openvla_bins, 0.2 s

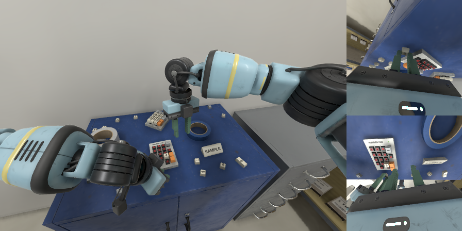R 31 58 460, 5 89 46, 90 -24 36, 35. L -33 192 413, 38 47 80, -69 -43 58, 17. Base. Camera 436, 0 -79 -62

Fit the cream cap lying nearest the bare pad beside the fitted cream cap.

165 123 118 141 92 113 82 127 116 124 103 105 97 35 128 128 128
